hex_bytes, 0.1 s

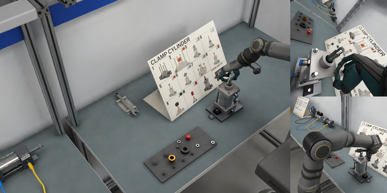R 328 1083 1112, 0 100 0, -99 0 14, 2, tips 11 28 90, 18 49 92, 5 38 60. Base. Camera 1220, -2 72 69, 100 3 0

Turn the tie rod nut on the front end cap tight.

800800800800800800FF28008008007F580780D800800800800800800
